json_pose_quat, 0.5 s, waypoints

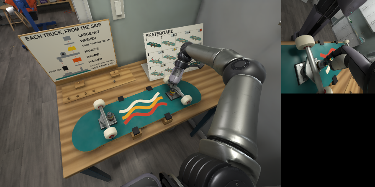R 436 -370 127, 0 1 -100, -51 86 1, 0, tips 7 46 97, 14 45 105, 6 38 53, -9 36 47. Base. Head -25 52. Camera 116 -31 636, 56 -26 -79, -42 -91 0
{"arm": {"position": [0.436, -0.370, 0.127], "rotation": [0.000, -0.264, 0.965, 0.006], "gripper": 0.000, "thumb": [0.007, 0.046, 0.097], "index": [0.014, 0.045, 0.105], "middle": [0.006, 0.038, 0.053], "ring": [-0.009, 0.036, 0.047]}, "base": [0.000, 0.000, 0.000], "head": [-0.435, 0.906]}

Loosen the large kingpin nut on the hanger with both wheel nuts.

{"arm": {"position": [0.439, -0.375, 0.126], "rotation": [0.000, 0.051, 0.999, 0.000], "gripper": 0.019, "thumb": [0.013, 0.014, 0.105], "index": [0.013, 0.059, 0.105], "middle": [0.006, 0.037, 0.061], "ring": [-0.009, 0.034, 0.055]}}
